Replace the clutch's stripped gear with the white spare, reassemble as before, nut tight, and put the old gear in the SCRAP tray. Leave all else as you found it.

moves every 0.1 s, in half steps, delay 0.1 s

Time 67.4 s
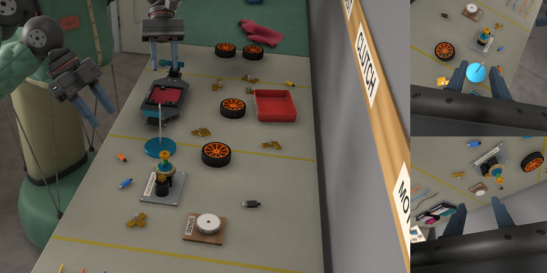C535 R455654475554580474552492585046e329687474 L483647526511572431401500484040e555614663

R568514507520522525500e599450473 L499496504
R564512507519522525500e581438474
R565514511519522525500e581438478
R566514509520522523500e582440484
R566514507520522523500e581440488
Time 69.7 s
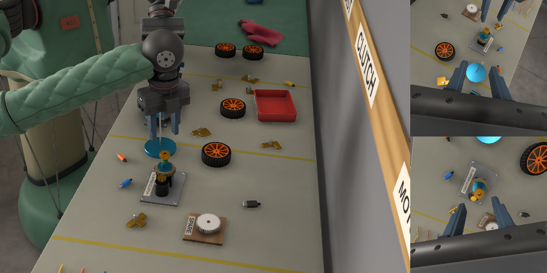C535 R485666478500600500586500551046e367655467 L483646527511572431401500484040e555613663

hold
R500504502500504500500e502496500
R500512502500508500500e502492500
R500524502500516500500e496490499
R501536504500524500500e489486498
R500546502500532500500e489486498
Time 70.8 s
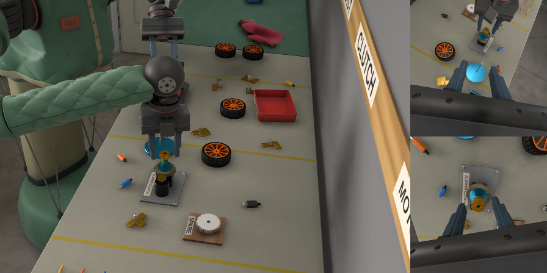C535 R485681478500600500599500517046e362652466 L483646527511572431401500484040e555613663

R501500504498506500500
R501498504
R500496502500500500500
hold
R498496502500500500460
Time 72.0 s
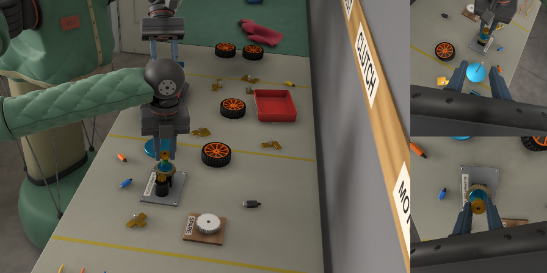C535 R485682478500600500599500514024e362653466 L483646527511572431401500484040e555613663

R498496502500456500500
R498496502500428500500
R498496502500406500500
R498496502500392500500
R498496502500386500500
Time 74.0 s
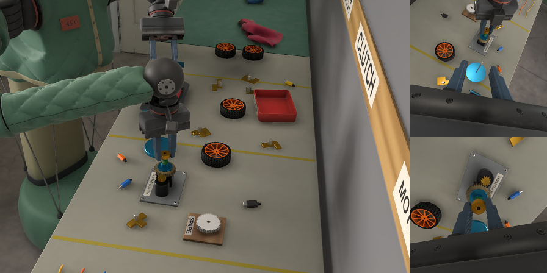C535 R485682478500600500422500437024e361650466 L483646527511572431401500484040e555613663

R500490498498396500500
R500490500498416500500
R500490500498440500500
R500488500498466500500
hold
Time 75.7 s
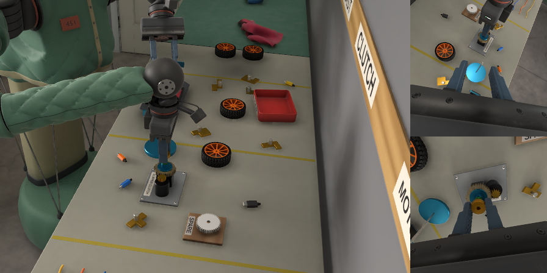C535 R485682478500600500488500401024e361650466 L483646527511572431401500484040e555613663

R500490500498542500500
R500490502500570500500
R500494502500592500500
R500498502500606500500
R500498502500612500500
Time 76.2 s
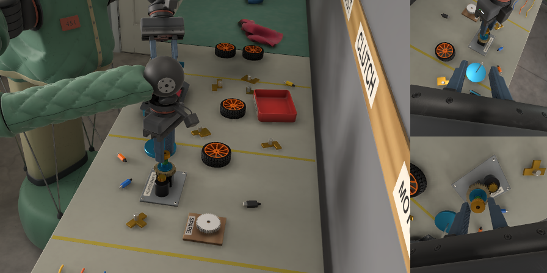C535 R485681478500600500445500416033e362650466 L483646527511572431401500484040e555613663

R499498504500616500500
R499496504500614500500e508502501
R501496504500614500500
R500496502500614500500
R501498504500614500500
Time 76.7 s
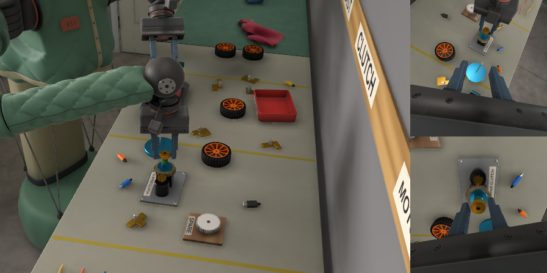C535 R485681478500600500401500514033e362651466 L483646527511572431401500484040e555613663

R498498502498614500500
R498496502498616500500
R500496502500616500500
R501498504500616498500
R501498504500614500500
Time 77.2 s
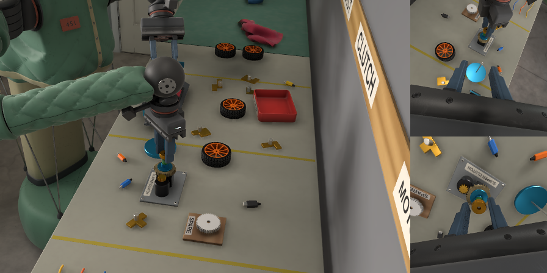C535 R485681478500600500461500592033e362652466 L483646527511572431401500484040e555613663

R499496504500614500500e513506502
R501496504500616500500
R498496502498616500500
R498498502498616500500
R500498502500614500500
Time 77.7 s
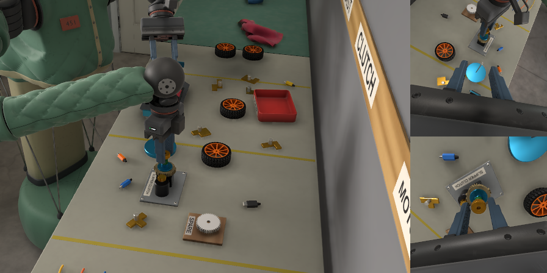C535 R485681478500600500559500581033e363653466 L483646527511572431401500484040e555613663

R501498504500614500500e513506502
R501498504500616500500
R499496504498616500500
R498498502500616500500
R500496502500614500500
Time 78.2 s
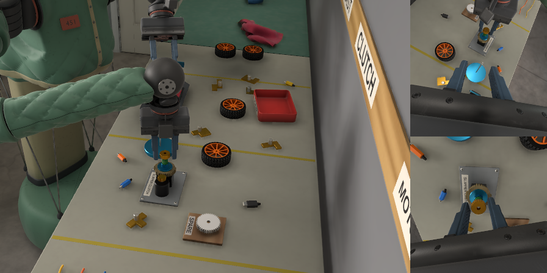C535 R485682478500600500600500502033e363654466 L483646527511572431401500484040e555613663

R500496502500612500500e513508502
R501496504500602500500
R498496502500584500500
R498498502500556500487
R498498502498512500500
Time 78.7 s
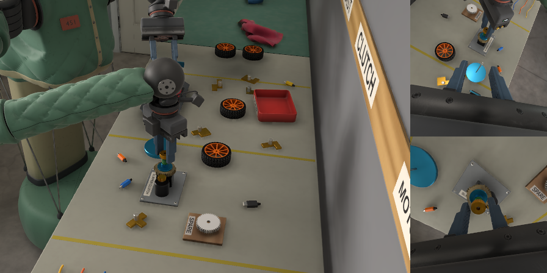C535 R485682478500600500558500418033e363656466 L483646527511572431401500484040e555613663

R501496504498470500500
R501496504500430500500
R501496504500406500500
R501496504500394500500e510496500
R501496504500390500500
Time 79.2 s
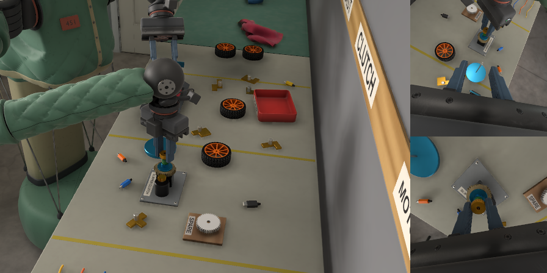C535 R485682478500600500588500453024e363655466 L483646527511572431401500484040e555613663

R499496504500386500500
R499496504500386500500
R499496504500384500500
R499496504500384500500
R499496504500384500500e510492500
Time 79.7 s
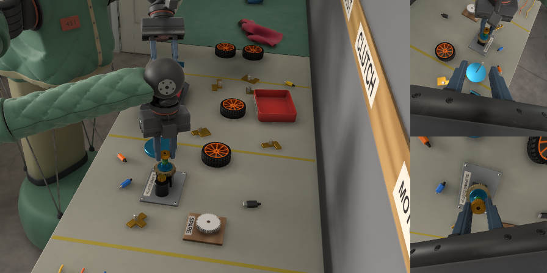C535 R485682478500600500586500550024e363654466 L483646527511572431401500484040e555613663

R499496504500384500500
R499496504500386500500
R496496503500386500500
R496496503500384500500
R496496503500384502500
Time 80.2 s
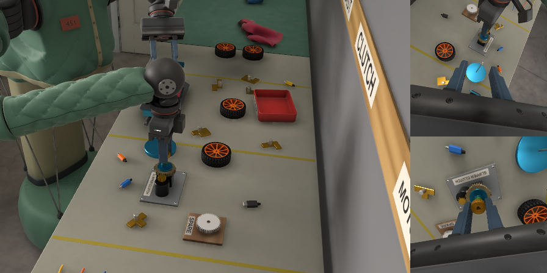C535 R486682478500600500501500600024e362652466 L483646527511572431401500484040e555613663

R496496503500384500500
R498496502500386500500
R498496500500384500500
R498496500498386500500e508498501
R498494500498384500500
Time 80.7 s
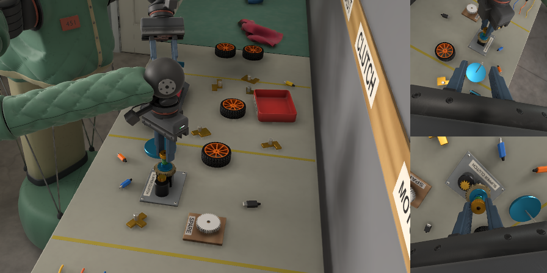C535 R485682479500600500415500552024e362652466 L483646527511572431401500484040e555613663

R498494500498384500500
R498494500498386500500
R498492500498384500500
R500492500498386500500
R500492500498388500500e510492500
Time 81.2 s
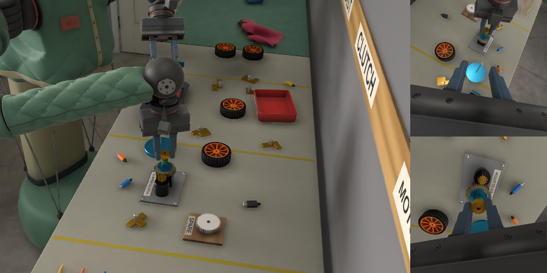C535 R485682479500600500412500452024e362651466 L483646527511572431401500484040e555613663

R500490500498390500500
R500490500498398500500
R500490500498416500500
R500488502498440500500
R500488502498468500500
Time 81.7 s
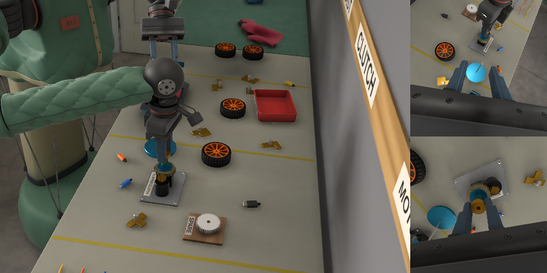C535 R485682478500600500475500403024e362650466 L483646527511572431401500484040e555613663

hold
hold
R499496504500500500500
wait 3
R498496502500500500500
hold
hold
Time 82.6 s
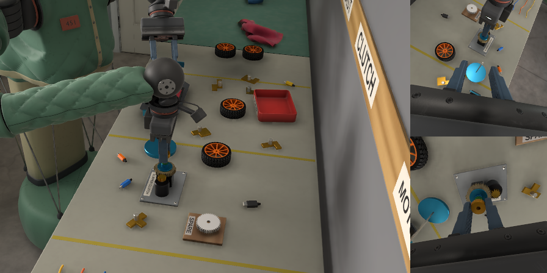C535 R485682478500600500490500401024e362650466 L483646527511572431401500484040e555613663

hold
R500496502500504500510
R500492502498522500509
R500490502498544500500
R500490502500572500500
R500494502500592500500
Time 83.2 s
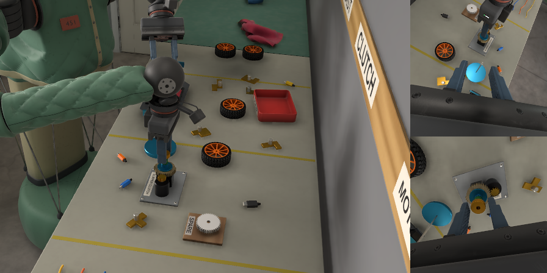C535 R485681478499600500469500405033e362650466 L483646527511572431401500484040e555613663

R500496502500606500500
R501496504500612500500
R501498504500616500500
R501498504498616500500e508502501
R498498502498614500500
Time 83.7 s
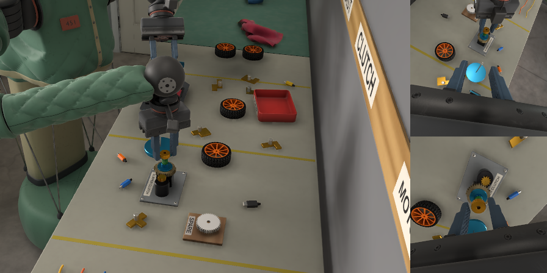C535 R485681478499600500404500473033e362650466 L483646527511572431401500484040e555613663

R498496502500614500500
R500496502500614498500
R500498502500614498500
R499498504500616500500
R499498504500614500500
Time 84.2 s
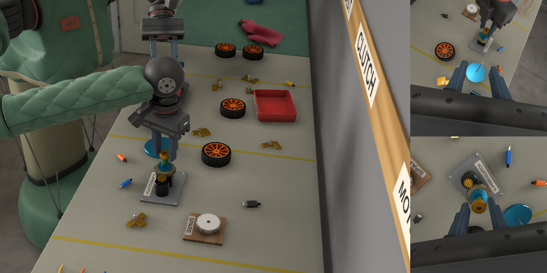C535 R485681478500600500427500568033e362652466 L483646527511572431401500484040e555613663

R501496504498616500500
R500496502498616500500
R500496502500614500500e513506502
R500496502500614500500
R499496504500616500500
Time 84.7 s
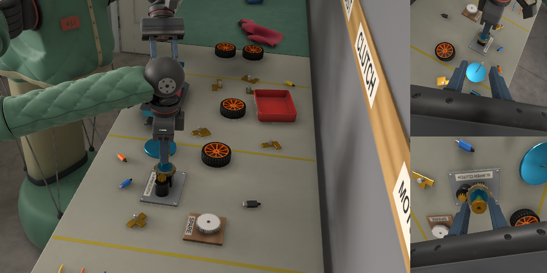C535 R485681478500600500521500598033e363652466 L483646527511572431401500484040e555613663

R499498504500616500500
R499498504500616500500
R500498502500616500500e513508502
R500496502498616500500
R500496502498616500500
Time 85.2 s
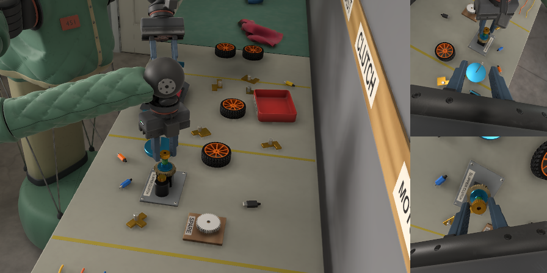C535 R485681478500600500591500541033e363654466 L483646527511572431401500484040e555613663

R499496504500614500500
R499498504500614500500
R500498502500610500500e513508502
R500498502500602500500
R500496502500582500500
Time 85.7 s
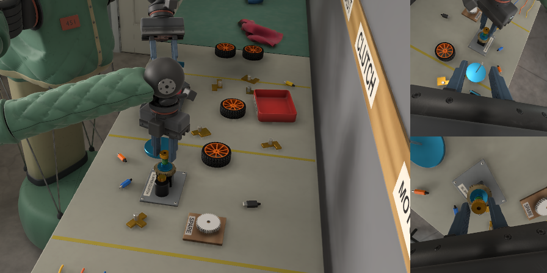C535 R485682478500600500577500437033e363655466 L483646527511572431401500484040e555613663

R499496504498558500487
R501496504498514500500
R501496504500470500500
R500496502500430500500
R500496502500406500500
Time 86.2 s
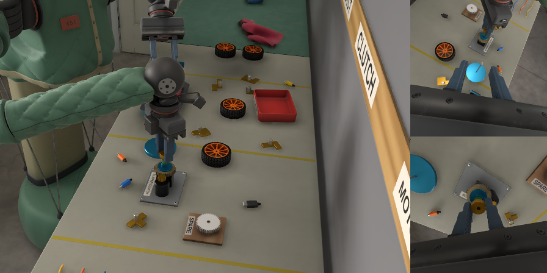C535 R485682478500600500565500424025e363656466 L483646527511572431401500484040e555613663

R500496502500394500500
R498496502500388500495e510492500
R498496502500386500500
R498496502500386500500
R498496502500386502500
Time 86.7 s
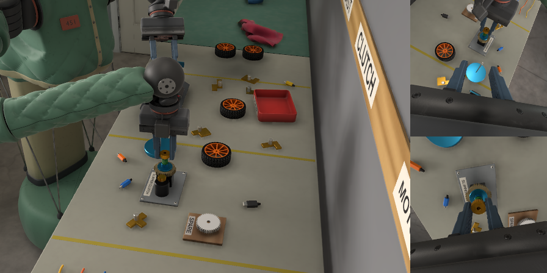C535 R485681478500600500599500512024e363654466 L483646527511572431401500484040e555613663

R498496502500386502500
R498496502500386500500
R498496502500384500500
R498496502500386502500
R498496502500386500500e510494500
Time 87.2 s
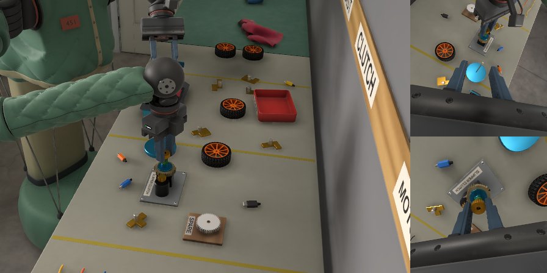C535 R485681478500600500541500591024e363653466 L483646527511572431401500484040e555613663

R498496502500384500500
R498496502500384500500
R498496502500386500500
R498496502500386500500
R498496502500384500500
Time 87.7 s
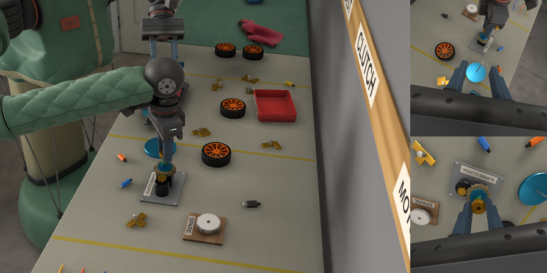C535 R485681478500600500443500582024e362652466 L483646527511572431401500484040e555613663

R498496502500384500500
R498496502500386500500e508498501
R498496502500384500500
R498494502500384500500
R498494502500384500500
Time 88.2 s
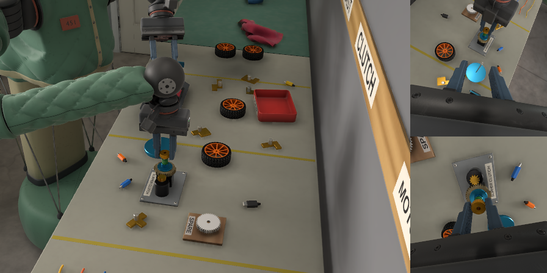C535 R485681478500600500400500493024e362651466 L483646527511572431401500484040e555613663

R500494502500386500500
R500492502500386500500
R500492502500390500500e510492500
R500490502500396500500
R500490502500416500500
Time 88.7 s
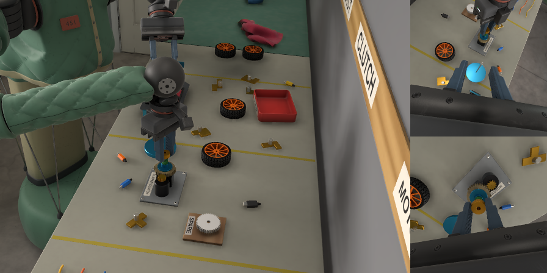C535 R485681478500600500452500412024e362649466 L483646527511572431401500484040e555613663

R500490502500438500500
R500490502500466500500
hold
hold
hold
